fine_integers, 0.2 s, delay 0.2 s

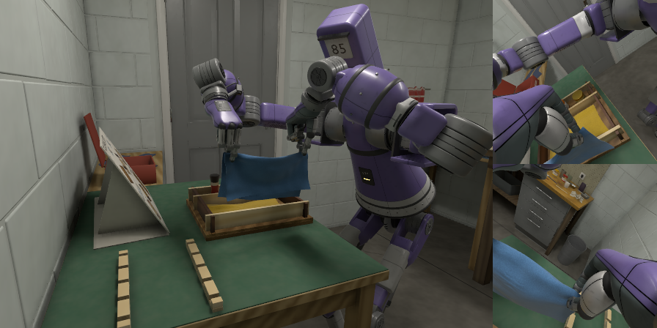R 602 14 239, -1 0 -100, 15 99 0, 0, tips 15 41 123, 17 54 124, 7 45 63, -10 43 56. L 396 46 239, 0 0 -100, 16 99 0, 0, tips 16 -41 123, 16 -54 124, 6 -45 63, -10 -43 56. Base. Camera 962 645 395, -53 -82 -23, -84 54 1
60198,1395,23946,-2322,-31275,-22,0,1482,4085,12280,1652,5370,12394,673,4486,6254,-987,4292,5595,39589,4594,23930,-2441,-31293,29,0,1573,-4088,12295,1643,-5416,12421,644,-4473,6277,-986,-4259,5573,0,0,0

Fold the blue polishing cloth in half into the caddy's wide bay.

60202,1325,23958,-2336,-31288,-42,0,1798,6302,11238,2067,3213,11253,667,4486,6337,-982,4209,5644,39579,4544,23931,-2446,-31286,9,0,1811,-6387,11184,2138,-3044,11217,641,-4480,6279,-984,-4263,5566,-2,3,895
